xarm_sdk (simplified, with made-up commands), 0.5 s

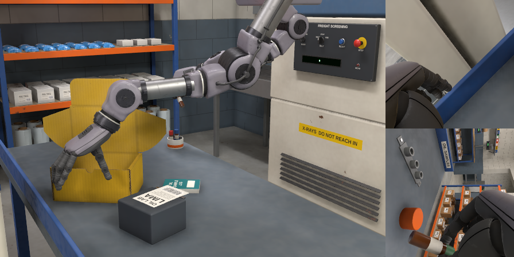R 175 -390 188, 5 -75 -67, 100 -2 9, 3, tips 15 33 124, 21 58 125, 5 44 63, -12 43 56, -28 40 51. L 599 168 113, 0 0 -100, -100 0 0, 96, tips 15 12 123, 26 -105 124, 5 -106 125, -16 -106 122, -40 -102 103. Base. Camera 700 1215 505, -33 -91 -26, -94 34 -1
right.set_servo_cartesian([174.6, -390.0, 188.5, 172.2, 47.8, 83.0])
right.set_gripper_position(24)
right.move_thumb(15.3, 33.4, 123.9)
right.move_index(21.4, 57.7, 125.3)
right.move_middle(5.0, 44.5, 63.2)
right.move_ring(-11.8, 42.9, 55.7)
right.move_little(-27.7, 40.2, 50.9)
left.set_servo_cartesian([599.4, 168.4, 113.4, 180.0, 0.0, -90.0])
left.set_gripper_position(850)
left.move_thumb(15.0, 12.0, 123.1)
left.move_index(25.9, -105.4, 124.4)
left.move_middle(5.0, -106.2, 125.3)
left.move_ring(-16.1, -106.3, 121.7)
left.move_little(-39.7, -102.0, 103.2)
base.move(0.0, 0.0, 0.0)

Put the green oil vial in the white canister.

right.set_servo_cartesian([154.5, -341.8, 117.4, 162.8, 78.2, 83.7])
right.set_gripper_position(0)
right.move_thumb(19.2, 47.4, 119.1)
right.move_index(20.4, 44.8, 120.1)
right.move_middle(5.0, 44.5, 63.1)
right.move_ring(-11.7, 43.1, 55.5)
right.move_little(-27.6, 40.4, 51.0)
left.set_servo_cartesian([599.5, 168.3, 113.4, 180.0, 0.0, -90.0])
base.move(0.1, 0.1, 0.0)
